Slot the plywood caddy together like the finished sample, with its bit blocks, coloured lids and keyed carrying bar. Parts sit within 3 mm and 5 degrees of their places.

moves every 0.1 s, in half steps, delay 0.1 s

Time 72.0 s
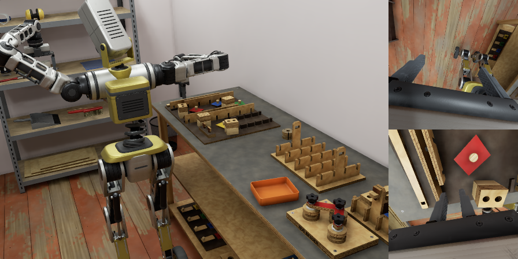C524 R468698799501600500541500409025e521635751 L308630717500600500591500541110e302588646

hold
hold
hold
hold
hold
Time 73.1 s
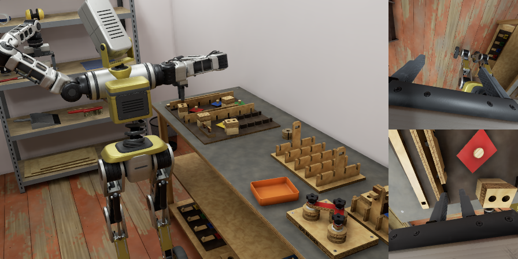C524 R466701799500600500541500409025e520635752 L308630717500600500591500541110e302588646

R480510543498500500500
R486520529
R495532514e487498517
R500540504
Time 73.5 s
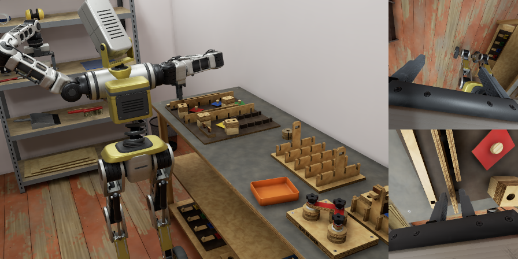C524 R463703807500600499541499409025e515635759 L308630717500600500591500541110e302588646

R500536500
R500526500
R500514500
R500506500
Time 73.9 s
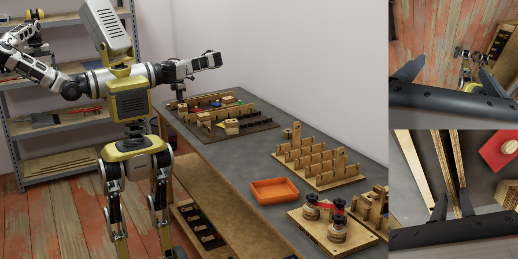C524 R463710808500600499541499409025e513636760 L308630717500600500591500541110e302588646

R500502500
hold
R500500500500500500475
hold
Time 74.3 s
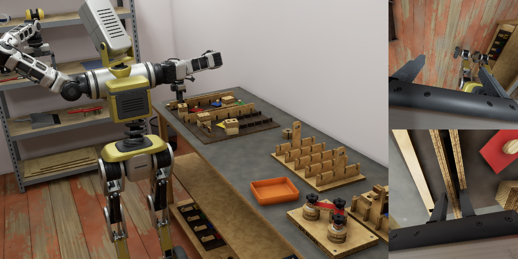C524 R463711808500600499541500409025e513636761 L308630717500600500591500541110e302588646

hold
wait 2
R500496500
R498492500
R486494493
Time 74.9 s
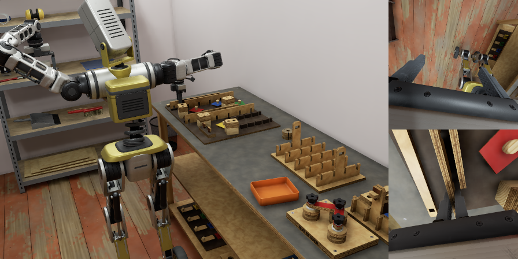C524 R463711808500600499541499409009e513636761 L308630717500600500591500541110e302588646

R473498488
R465500484
R463498484
R463498482
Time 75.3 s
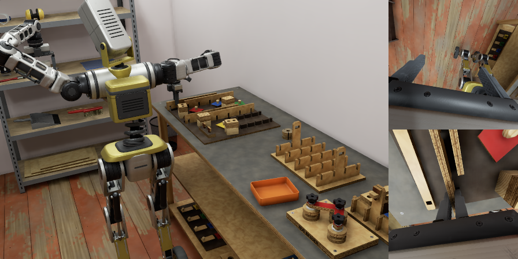C524 R458710806500600499541500409009e512636762 L308630717500600500591500541110e302588646

R461500482
R463500484e483494519
R463500484
R465498484
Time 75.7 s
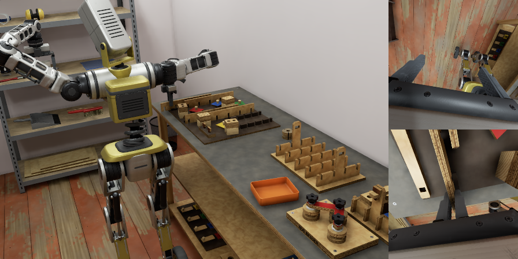C524 R449710802500600499541500409009e509636765 L308630717500600500591500541110e302588646

R467500484
R480504491
R494506496
R500504500
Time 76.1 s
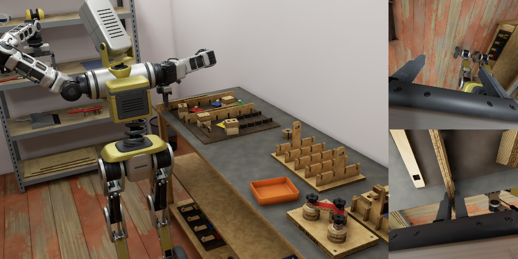C524 R443711799500600499541500409009e505635768 L308630717500600500591500541110e302588646

R500502500500500498510
hold
hold
hold
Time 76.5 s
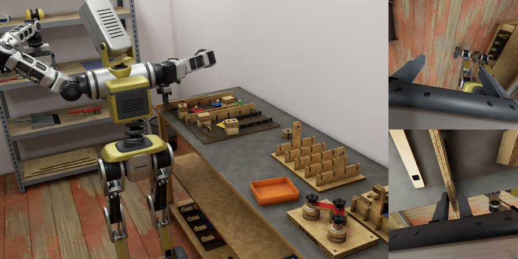C524 R443711799500600500541499409019e505636768 L308630717500600500591500541110e302588646

R504500502
R520500509
R541500518
R565500528
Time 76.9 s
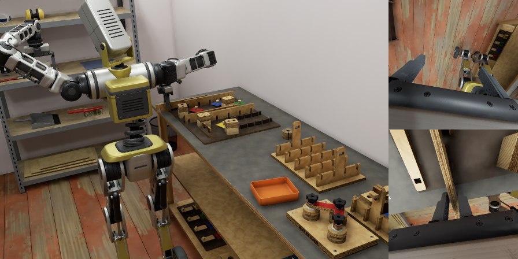C524 R446711800500600500541499409019e506636768 L308630717500600500591500541110e302588646

R576500532
R566500530
R547500523
R523500511
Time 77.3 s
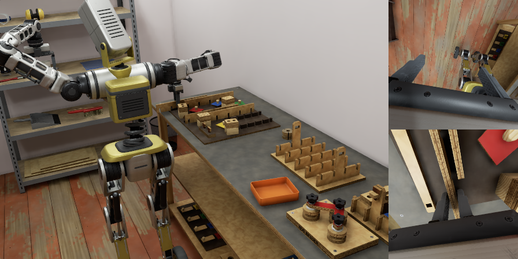C524 R460711807500600499541499409019e512636762 L308630717500600500591500541110e302588646

hold
R502500500
R500500500500500500481
hold
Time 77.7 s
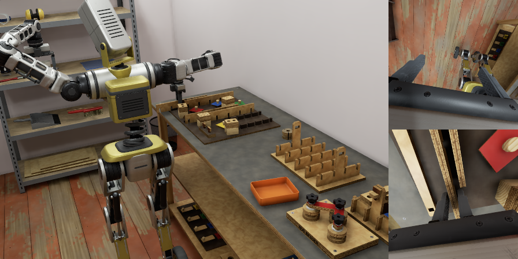C524 R462711807500600500541499409019e513636761 L308630717500600500591500541110e302588646

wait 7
R498502500
hold
hold
hold
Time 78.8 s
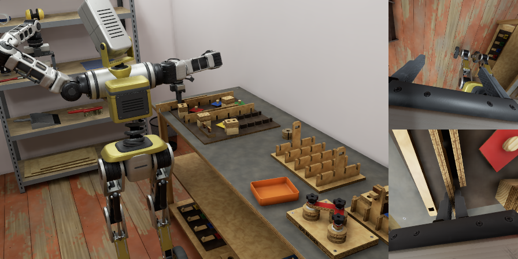C524 R462711807500600500541499409009e513636761 L308630717500600500591500541110e302588646

R500488500
R500470500
R500446500
R500430500
R500426500
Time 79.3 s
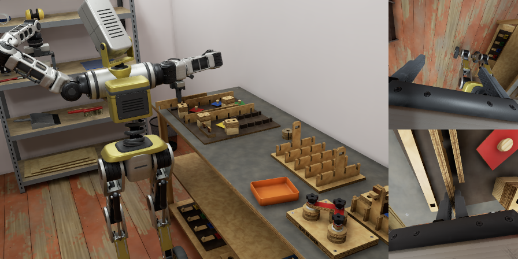C524 R462705807500600500541500409009e514635760 L308630717500600500591500541110e302588646

R500430500
R500446500
R500464500
R500482500
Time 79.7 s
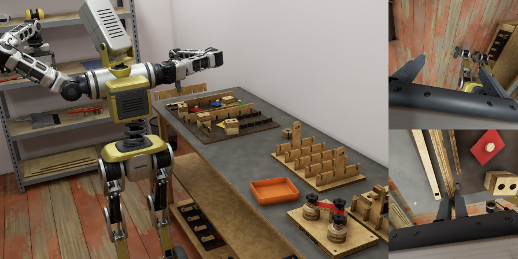C524 R462691807500600500541500409009e515633759 L308630717500600500591500541110e302588646

hold
R500500500
hold
B499500500
B491500497
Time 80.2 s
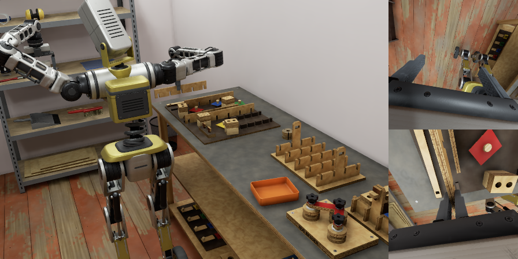C524 R462689807500600499541499409009e515632759 L308630717500600500591500541110e302588646

B477500491
B461501485
B450501481
B444501479
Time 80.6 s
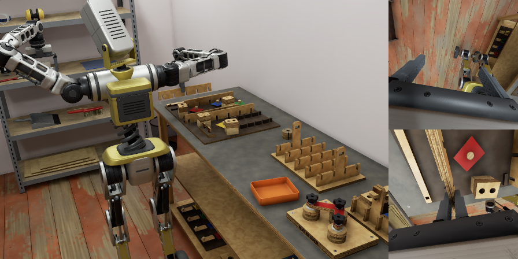C524 R471689795500600499538499407009e520632748 L314630710500600500592500538110e305588640

L500500500 B445501479
B451501481
B463500486
B479500492
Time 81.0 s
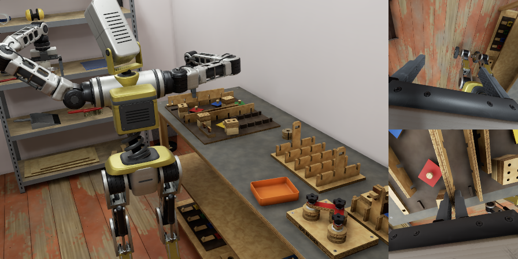C524 R486689770500600500532500405009e533632720 L325630694500600500595500533110e312588626

L498502504 B495500494
B504500484
B508500467
R504500500 L502500502 B509500450
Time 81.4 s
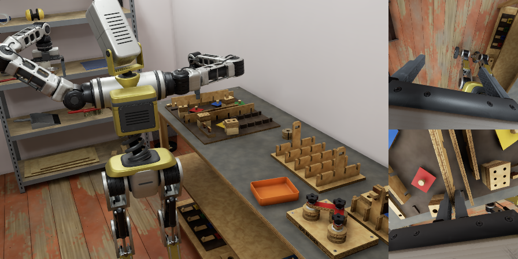C524 R492689766500600499529499404009e537632712 L327630696500600500596500529110e313588625

R504500498 B510500440
L502500502 B510499436
B510499438
B508499447
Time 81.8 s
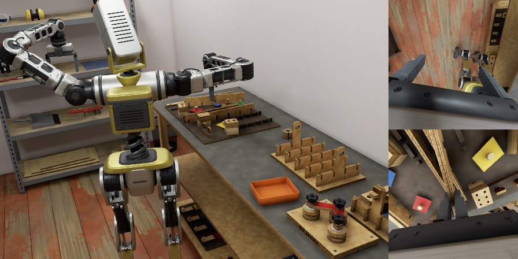C524 R512689757500600499511499401009e546632696 L337630717500600500599500512110e310588648

B506500461
L498500498 B503500480
R498498500
R498498502 L496500498
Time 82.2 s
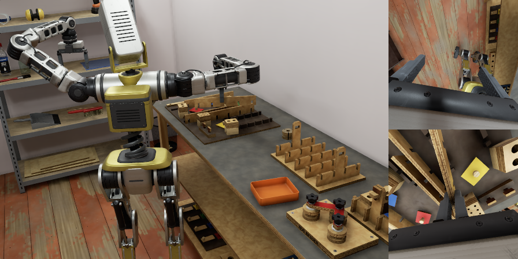C524 R522689750500600499501499400009e551632684 L345630728500600500600500502110e311587665

L498500498
hold
hold
hold
R500496500
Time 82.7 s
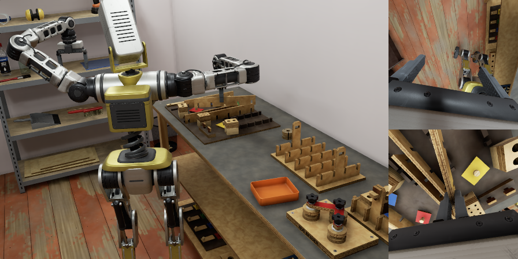C524 R522689750500600499502499400009e551632685 L344630727500600500600500502110e311588664

R500480500
R504458496500498500500
R519436481500492500500
R538424464500486500500
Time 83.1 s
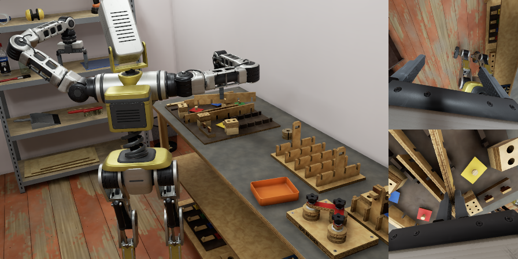C524 R522683749500600499503499400009e551632684 L344630727500600500600500502110e311588664

R559434445500476500500
R574454430500470500500
R582476422500466500500
R587488419498464500500
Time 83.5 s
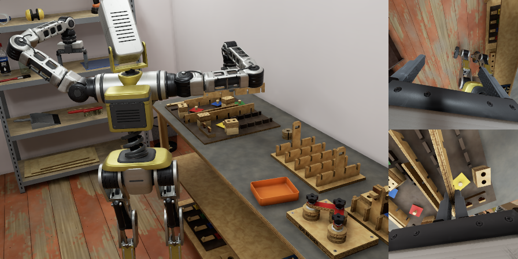C524 R536670737500600500522500402009e554633672 L344630727500600500600500502110e311588664

R587496419498464498500
R587498419500464498500
R587500419500464500500
R587500419500464500500e486498423
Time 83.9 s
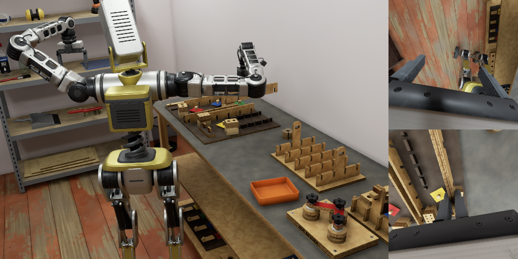C524 R554669720500600500547500412009e554637653 L344630727500600500600500502110e311588664

R585500416500464500500e482474425 Le500500500
R581498414500462498500e478456427 Le500500498
R577498412500462498500e472444430
R573496408500460498500e471448440
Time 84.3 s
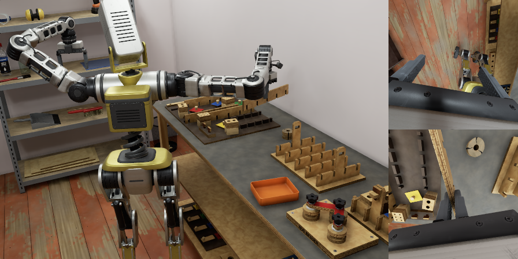C524 R572669701500600500569500427009e550634637 L344630727500600500600500502110e311588664

R565496401500458500500
R556498397500458500500
R548500392500458500500
R540498388500456498500e467502450
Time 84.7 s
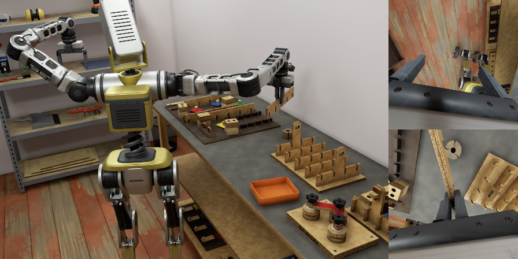C524 R586669680500600500587500451009e544626625 L344630727500600500600500502110e311588664

R530498385500456498500e467508452
R522498383498456500500e464510454
R514498383498456500500
R508500382500456500500
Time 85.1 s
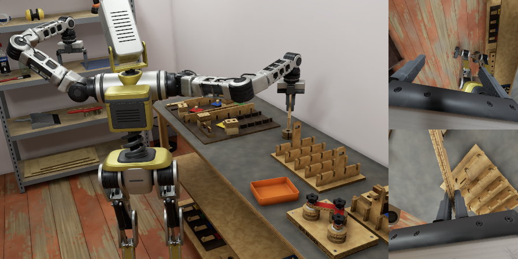C524 R592669655500600500598500481009e536628614 L344630727500600500600500502110e311587664

R506498382500456500500
R508500382500456500500
R508510386498458500500e473514477
R508524392498460500500e487550485
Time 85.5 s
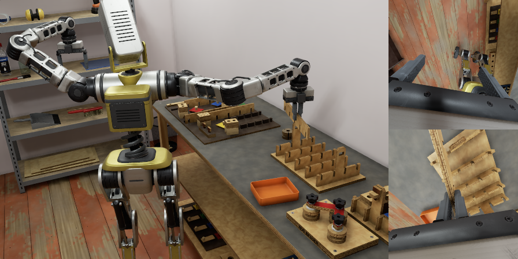C524 R594669630500600501599500513009e528627606 L344630727500600500600500502110e311587664

R507544408500464500500e494580494 Le500504500
R504564426500472500500e500594504
R503578450498480500500e499592512
R502584472498488500500e501588520
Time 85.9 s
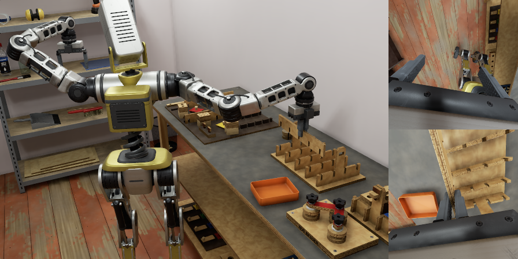C524 R595680611500600501593500536009e526642604 L344630727500600500600500502110e311588664

R503568488e503570522
R502548498e503548518
R500524500e501526510
hold
